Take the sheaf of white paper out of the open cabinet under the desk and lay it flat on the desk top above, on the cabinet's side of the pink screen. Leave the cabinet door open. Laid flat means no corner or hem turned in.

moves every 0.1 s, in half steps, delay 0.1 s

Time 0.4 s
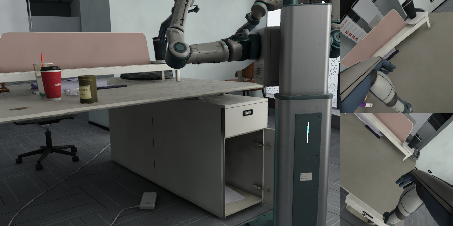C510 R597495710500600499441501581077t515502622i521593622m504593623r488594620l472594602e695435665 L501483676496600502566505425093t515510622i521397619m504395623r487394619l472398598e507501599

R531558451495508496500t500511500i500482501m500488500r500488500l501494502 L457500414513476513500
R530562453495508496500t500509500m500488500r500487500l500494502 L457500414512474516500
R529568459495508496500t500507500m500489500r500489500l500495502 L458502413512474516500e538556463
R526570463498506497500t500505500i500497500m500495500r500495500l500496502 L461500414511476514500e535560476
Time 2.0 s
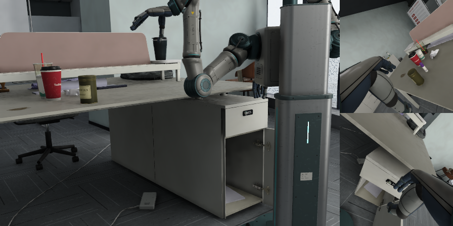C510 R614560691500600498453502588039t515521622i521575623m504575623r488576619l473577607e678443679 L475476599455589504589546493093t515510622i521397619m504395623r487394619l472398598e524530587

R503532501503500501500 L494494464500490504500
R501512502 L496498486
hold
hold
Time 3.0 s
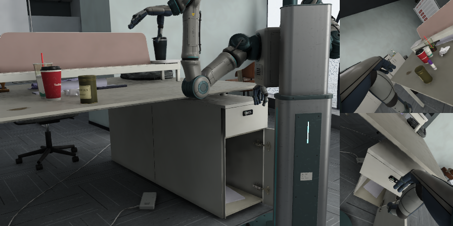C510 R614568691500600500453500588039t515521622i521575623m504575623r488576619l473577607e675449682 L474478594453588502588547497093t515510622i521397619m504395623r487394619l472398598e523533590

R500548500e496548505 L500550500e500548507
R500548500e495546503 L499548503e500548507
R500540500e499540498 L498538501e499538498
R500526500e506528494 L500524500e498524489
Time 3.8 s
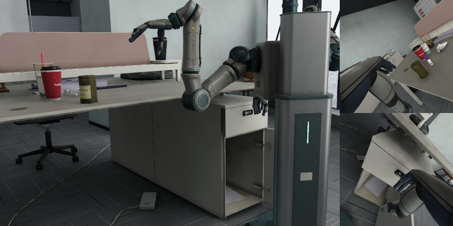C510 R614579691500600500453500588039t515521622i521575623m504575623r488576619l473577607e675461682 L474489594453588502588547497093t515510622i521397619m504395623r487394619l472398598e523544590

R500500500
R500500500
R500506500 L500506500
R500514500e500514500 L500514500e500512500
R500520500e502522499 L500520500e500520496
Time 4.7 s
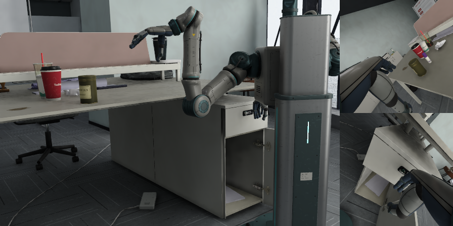C510 R614587691500600500453500588039t515521622i521575623m504575623r488576619l473577607e675469682 L474498594453588502588547497093t515510622i521397619m504395623r487394619l472398598e523552590

R500550500e496548505 L500548500e500548504
R500550500e494550506 L500550500e502550508
R500546500e497544502 L500546500e500546504
R500540500e498542501 L500542500e500542500
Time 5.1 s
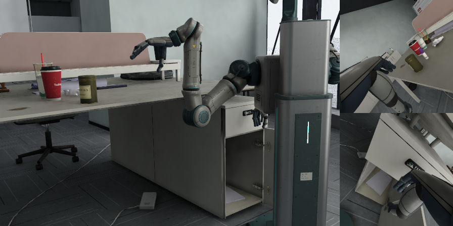C510 R614596691500600499453501588039t515521622i521575623m504575623r488576619l473577607e674477683 L474507594453588502588547497093t515510622i521397619m504395623r487394619l472398598e523560591

R500540500e498542501 L500540500e500540500
R500538500e500538500 L500538500e499538498
R500540500e499540498 L500538500e499538498
R500540500e500542500 L500540500e499540498
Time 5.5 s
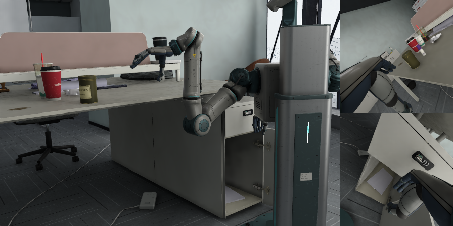C510 R614606691500600500453500588039t515521622i521575623m504575623r488576619l473577607e674487683 L474517594453588502588547497093t515510622i521397619m504395623r487394619l472398598e523571591

R500540500e500542500 L500540500e499540498
R500540500e500542500 L500542500e500540500
R500540500e500540500 L500540500e500540500
R500540500e500540500 L500540500e499538498
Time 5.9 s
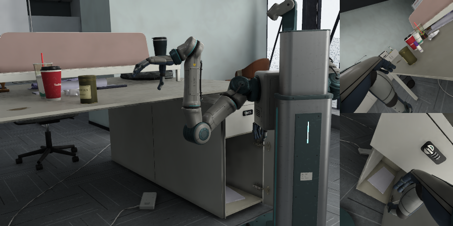C510 R614615691500600500453500588039t515521622i521575623m504575623r488576619l473577607e674496683 L474526594453588502588547497093t515510622i521397619m504395623r487394619l472398598e523580591

R500542500e498542501 L500540500e500540500
R500542500e498542501 L500542500e500542500
R500540500e500540500 L500540500e500540500
R500538500e500538500 L500538500e499538498
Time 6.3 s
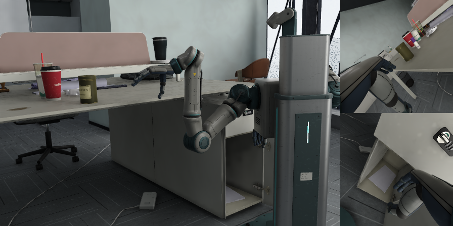C510 R614624691500600500453500588039t515521622i521575623m504575623r488576619l473577607e674505683 L474535594453588502588547497093t515510622i521397619m504395623r487394619l472398598e523589591

R500538500e500540500 L500538500e500538500
R500538500e500540500 L500540500e500538500
R500540500e500540500 L500540500e500540500
R500538500e499540498 L500538500e499538498
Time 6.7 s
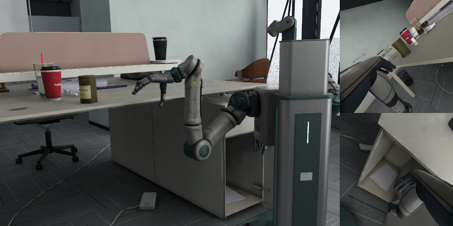C510 R614633691500600500453500588039t515521622i521575623m504575623r488576619l473577607e674514683 L474543594453588502588547497093t515510622i521397619m504395623r487394619l472398598e523598591

R500538500e499540498 L500538500e499538498
R500538500e500540500 L500540500e501538497
R500538500e500540500 L500538500e499538498
R500542500e498542501 L500542500e500542500
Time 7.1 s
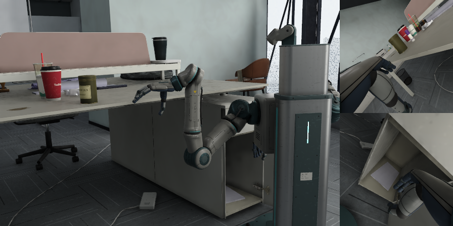C510 R614641691500600500453500588039t515521622i521575623m504575623r488576619l473577607e675522683 L474552594453588502588547497093t515510622i521397619m504395623r487394619l472398598e523606591

R500542500e500542500 L500542500e500540500
R500540500e500542500 L500542500e500540500
R500542500e498542501 L500540500e500540500
R500538500e499540498 L500538500e499538498
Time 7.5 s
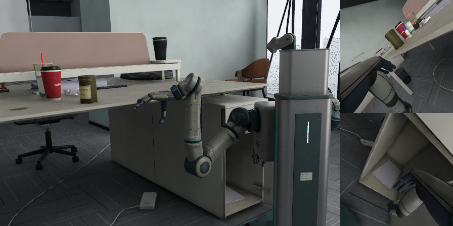C510 R614650691500600500453500588039t515521622i521575623m504575623r488576619l473577607e674532683 L474561594453588502588547497093t515510622i521397619m504395623r487394619l472398598e523615591

R500538500e501538497 L500538500e499538498
R500540500e500542500 L500540500e500540500
R500542500e498542501 L499542498e500542500
R500540500e498540501 L500540500e500540500
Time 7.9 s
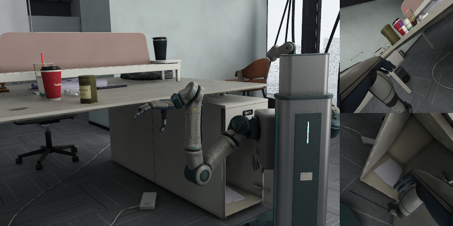C510 R614659691500600499453500588039t515521622i521575623m504575623r488576619l473577607e674540683 L474569594453588502588547497093t515510622i521397619m504395623r487394619l472398598e523624591

R500540500e498540501 L500540500e500540500
R500538500e500540500 L498538501e499538498
R500540500e500540500 L500540500e500540500
R500538500e500540500 L500538500e499538498
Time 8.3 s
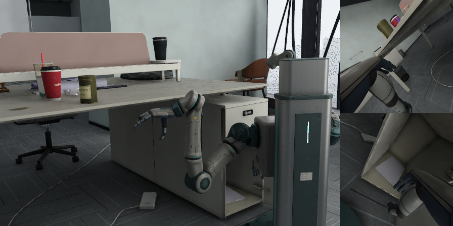C510 R614667691500600500453500588039t515521622i521575623m504575623r488576619l473577607e674549683 L474578594453588502588547497093t515510622i521397619m504395623r487394619l472398598e523633591

R500538500e502538499 L500538500e499538498
R500534500e502536496 L500534500e500534496
R500530500e506532494 L500530500e499530491
R500522500e506526494 L500524500e499524494
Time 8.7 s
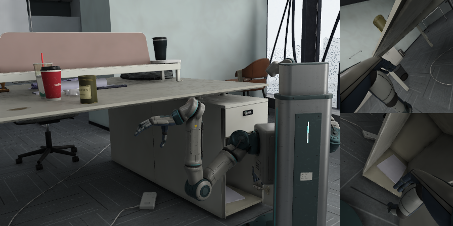C510 R614675691500600499453500588039t515521622i521575623m504575623r488576619l473577607e675557682 L474585594453588502588547497093t515510622i521397619m504395623r487394619l472398598e523640590

R500516500e502516496 L500516500e499516498
R500510500e498510501 L500510500e500510500
hold
hold
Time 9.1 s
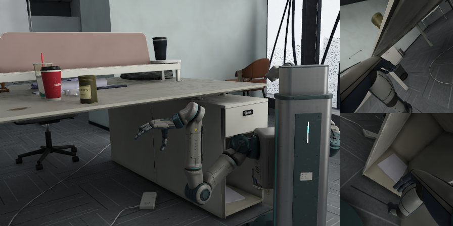C510 R614677691500600500453500588039t515521622i521575623m504575623r488576619l473577607e675559682 L474588594453588502588547497093t515510622i521397619m504395623r487394619l472398598e523642589

hold
R489508513507500503500
R476516529514498508500
R461526547521498511500
R452532560526496515500
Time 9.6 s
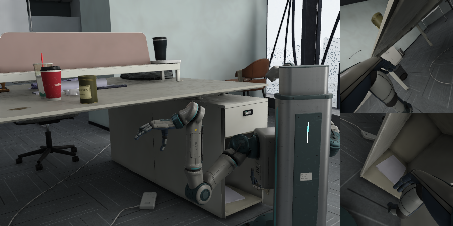C510 R611679695496600506452493588039t515520622i521575623m504575623r488576619l473577607e670563685 L474588594453588502588547497093t515510622i521397619m504395623r487394619l472398598e523642589

R448536565529496517500
R447536567529496517500
R446534566528496518500e459570525
R446534566528494518500e481584530
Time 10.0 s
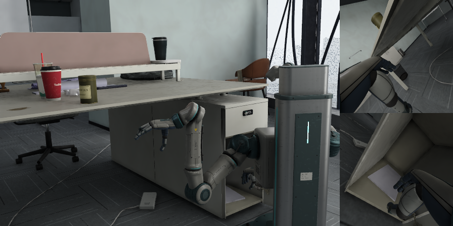C510 R599687711485595526452470582039t515520622i521575623m504575623r488576619l473577607e660577691 L474588594453588502588547497093t515510622i521397619m504395623r487394619l472398598e523642589

R446536568528492518500e497594533
R447536570528492518500e501598528
R447534570528492518500e504602521
R448536572528492518500e501606513
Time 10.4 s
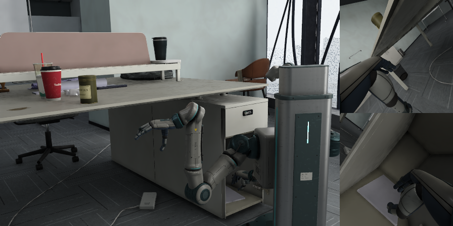C510 R587694726471585543453448571039t515520622i521575623m504575623r488576619l473577607e660597697 L474588594453588502588547497093t515510622i521397619m504395623r487394619l472398598e523642590

R450538571527492521500e499608503
R500502500500500500500 L501498502
hold
L500502500
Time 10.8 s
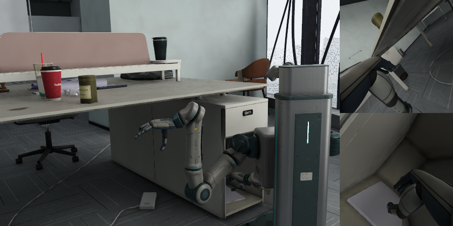C510 R583696732466580549454440566039t515520622i521575623m504575623r488576619l473577607e660602697 L474587594453588502588547497093t515510622i521397619m504395623r487394619l472398598e523642590

hold
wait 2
R500496500 L500498500
R500488500e501488502 L500488500e501488502
R500478500e500478500 L500476500e499476503
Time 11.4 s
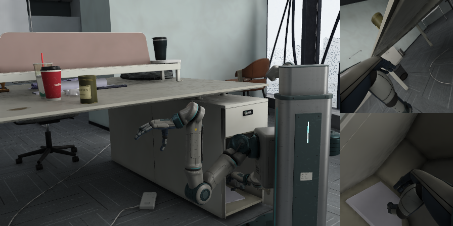C510 R583695732466580549454440566039t515520622i521575623m504575623r488576619l473577607e660601697 L474587594453588502588547497093t515510622i521397619m504395623r487394619l472398598e523641590

R501466502l500501500e500466500 L500466500e499468503
R500458500e500458500 L500458500e501458497
R500448500e503450501 L500448500e500448493
R500448500l500499500e503448501 L500448500e500448493
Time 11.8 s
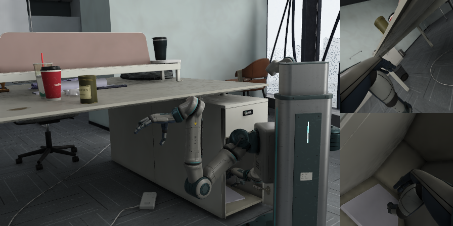C510 R583687732466580549454440566039t515520622i521575623m504575623r488576619l473578607e660592697 L474579594453588502588547497093t515510622i521397619m504395623r487394619l472398598e523632589

R500450500e500450500 L500450500e500452496
R500456500e500454500 L500456500e500456500
R500458500l500499500e500458500 L500458500e499458503
R500458500e500458500 L500458500e499458503
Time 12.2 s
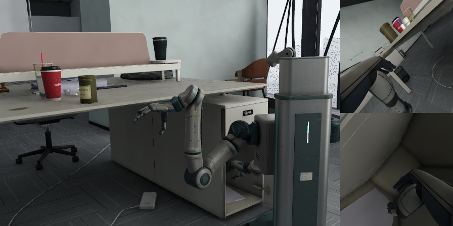C510 R583676732466580549454440566040t515520622i521575623m504575623r488576619l473577607e660582697 L474568594453588502588547497093t515510622i521397619m504395623r487394619l472398598e523621588

R500458500e500458500 L500458500e500458500
R500458500e500458500 L500458500e500458500
R500458500e500458500 L500458500e500458500
R500458500e500458500 L500458500e500460500
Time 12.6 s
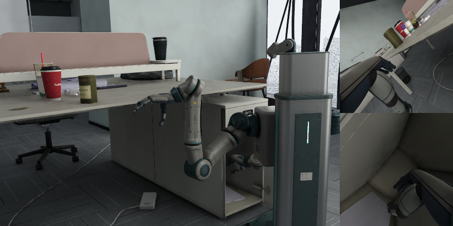C510 R583667732466580549454440566040t515520622i521575623m504575623r488576619l473576607e660572697 L474559594453588502588547497093t515510622i521397619m504395623r487394619l472398598e522612588

R500462500e500460500 L500460500e501462502
R500460500e500458500 L500460500e499460503
R500460500e500460500 L501460502e501460502
R500458500e500458500 L500458500e500458500
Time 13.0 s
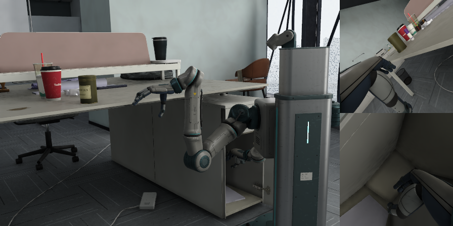C510 R583658732466580549454440566040t515520622i521575623m504575623r488576619l473576607e660564697 L474550594453588502588547497093t515510622i521397619m504395623r487394619l472398598e523603588

R500458500e500458500 L500458500e500458500
R500462500e500462500 L500462500e500464504
R500474500e497472499 L500474500e500474512
R500486500 L500486500e501486509
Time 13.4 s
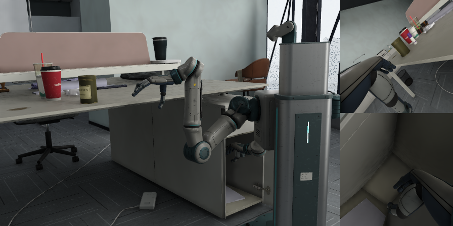C510 R583650732466580549454440566040t515520622i521575623m504575623r488576619l473576607e660556697 L474541594453588502588547497093t515510622i521397619m504395623r487394619l472398598e523595590

hold
hold
hold
hold
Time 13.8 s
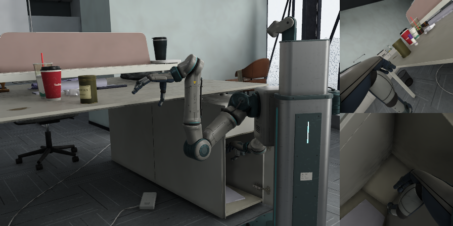C510 R583649732466580549454440566040t515520622i521575623m504575623r488576619l473576607e660555697 L474540594453588502588547497093t515510622i521397619m504395623r487394619l472398598e523595590

hold
R491510508501504502500
R481522514504506502500e494544499
R470536523505510504500e501576497
R464544534508514505500e495594489
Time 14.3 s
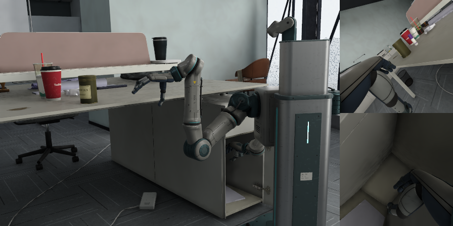C510 R580652735467579552457438566040t515520622i521575623m504575623r488576619l473576607e659564697 L474540594453588502588547497093t515510622i521397619m504395623r487394619l472398598e523595590

R465550538508508505500e489594481
R467552539509500506500e494590475
R473552544509490506500e492580472
R481550545509482506500
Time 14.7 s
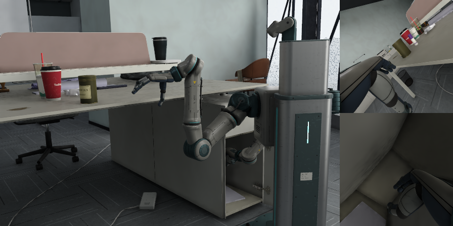C510 R573663743466574557462433564040t515520622i521575623m504575623r488576619l473576607e657583692 L474540594453588502588547497093t515510622i521397619m504395623r487394619l472398598e523595590

R485540540508482505500
R491530527504486502500
R494514513
R498504504501498502500
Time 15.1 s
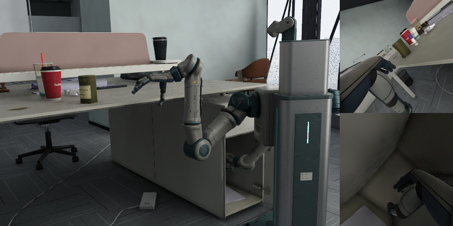C510 R570671751458571556457430557040t515520622i521575623m504575623r488576619l473576607e654592687 L474540594453588502588547497093t515510622i521397619m504395623r487394619l472398598e523595590

hold
hold
hold
Re516514500
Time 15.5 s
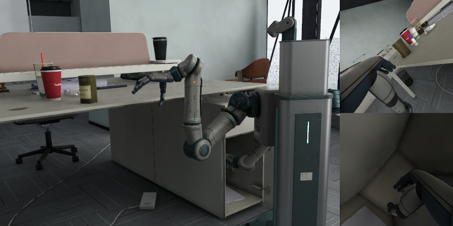C510 R570671751457571556457429556040t515520622i521575623m504575623r488576619l473576607e654592687 L474540594453588502588547497093t515510622i521397619m504395623r487394619l472398598e523595590

R498498501e530528496
Re534534491
Re529534487
R500500500e527536483
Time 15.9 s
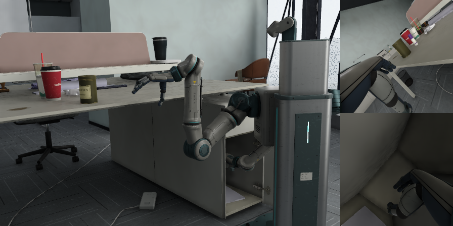C510 R569671751458571556457430557040t515520622i521575623m504575623r488576619l473576607e660598685 L474540594453588502588547497093t515510622i521397619m504395623r487394619l472398598e523595590

R500498500e523536481
R500498500e521536478
Re517536473
R500500500501500502500e513536471
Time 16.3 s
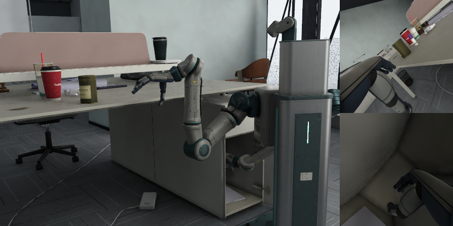C510 R569671751458571556457430557040t515520622i521575623m504575623r488576619l473576607e665606680 L474540594453588502588547497093t515510622i521397619m504395623r487394619l472398598e523595590

R501498502e508532471
Re505530469
R498498501e501530467
Re497530464
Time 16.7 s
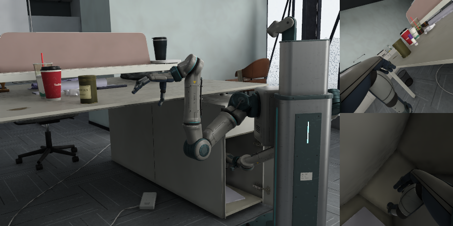C510 R569671751458571556457430556040t515520622i521575623m504575623r488576619l473576607e666613673 L474540594453588502588547497093t515510622i521397619m504395623r487394619l472398598e523595590

R500498500e495526465
R500498500e491522466
R501498502e488520465
Re490514476
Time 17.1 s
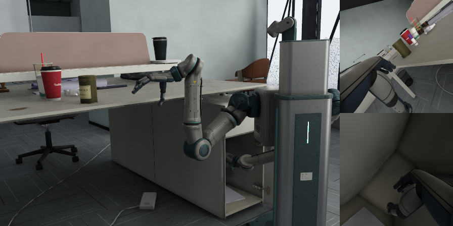C510 R569671751457571556457430556040t515520622i521575623m504575623r488576619l473576607e664618665 L474540594453588502588547497093t515510622i521397619m504395623r487394619l472398598e523595590

hold
hold
hold
R500502500 L500502500
R500510500e499510498 L500510500e500510500
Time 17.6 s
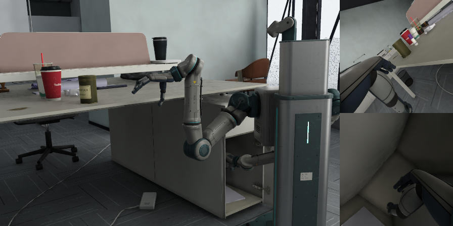C510 R569671751457571556457429556040t515520622i521575623m504575623r488576619l473576607e664619664 L474540594453588502588547497093t515510622i521397619m504395623r487394619l472398598e523595590

R500520500e499524498 L500522500e500522500
R500534500e500536500 L500534500e499534498
R500544500e499540503 L500542500e499542503
R500554500e494538506 L500552500e501552509
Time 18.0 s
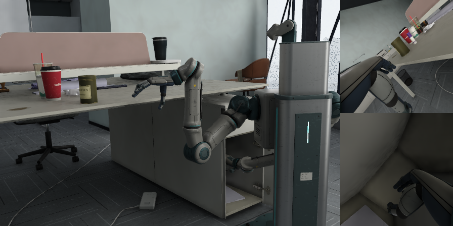C510 R570677751457571556457429556040t515520622i521575623m504575623r488576619l473576607e663625664 L474546594453588502588547497093t515510622i521397619m504395623r487394619l472398598e523602590

R500550500e494536506 L500552500e502552508
R500540500e498538501 L500542500e500542500
R500536500e500540500 L500536500e499536498
R500542500e498540501 L500538500e500538500
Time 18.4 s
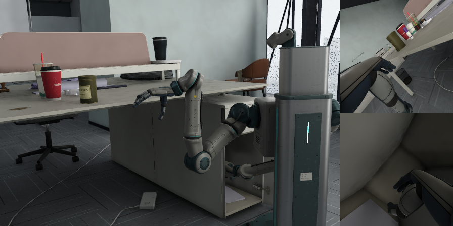C510 R569687751457571556457429556040t515520622i521575623m504575623r488576619l473576607e663633665 L474556594453588502588547497093t515510622i521397619m504395623r487394619l472398598e523612591

R501540502e500540500 L500538500e499538498
R500538500e500540500 L500538500e499538498
R500540500e500540500 L500540500e500540500
R500542500e500540500 L500542500e500542500
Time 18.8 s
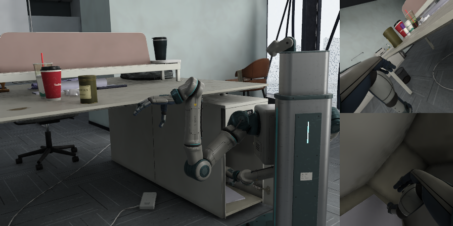C510 R570696751457571556457429556040t515520622i521575623m504575623r488576619l473576607e663642665 L474565594453588502588547497093t515510622i521397619m504395623r487394619l472398598e523621591

R500538500e500540500 L500538500e499538498
R500538500e500540500 L500538500e499540498
R500538500e500540500 L500538500e501538497
R500538500e500540500 L500538500e499538498
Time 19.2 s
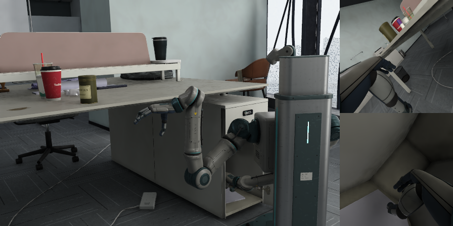C510 R569705751457571556457429556040t515520622i521575623m504575623r488576619l473576607e663651665 L474574594453588502588547497093t515510622i521397619m504395623r487394619l472398598e523629591

R500536500e502542499 L500536500e499536498
R500530500e506546494 L500530500e499530491
R500518500e506534494 L500518500e498518489
Re502514496
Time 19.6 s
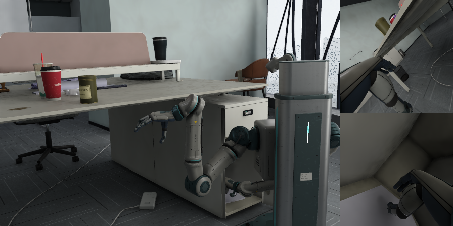C510 R569712751457571556457429556040t515520622i521575623m504575623r488576619l473576607e664660664 L474581594453588502588547497093t515510622i521397619m504395623r487394619l472398598e523635590

hold
hold
hold
hold
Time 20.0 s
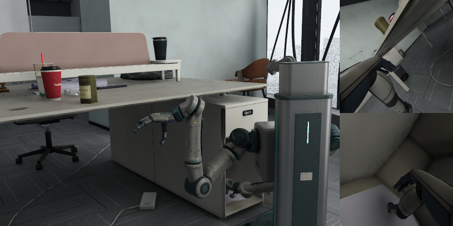C510 R569712751457571556457429556040t515520622i521575623m504575623r488576619l473576607e664660664 L474581594453588502588547497093t515510622i521397619m504395623r487394619l472398598e523636590

R500502500
R500506500
R500510500
R500512500
R500512500
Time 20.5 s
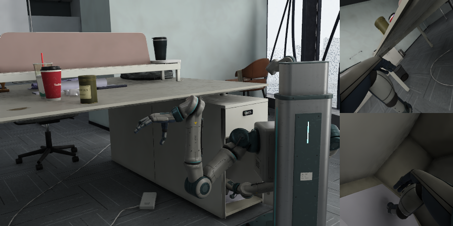C510 R569713751457571556457429556040t515520622i521575623m504575623r488576619l473576607e663659665 L474581594453588502588547497093t515510622i521397619m504395623r487394619l472398598e523636590

R500512500
R500512500
R500512500
R500512500
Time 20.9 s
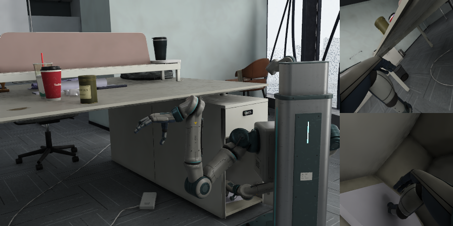C510 R569716751457571556457429556038t515522622i521575623m504575623r488576619l473576607e661658666 L474581594453588502588547497093t515510622i521397619m504395623r487394619l472398598e523636590

R500498500t500497501
hold
Rt499495501
Rt499496501
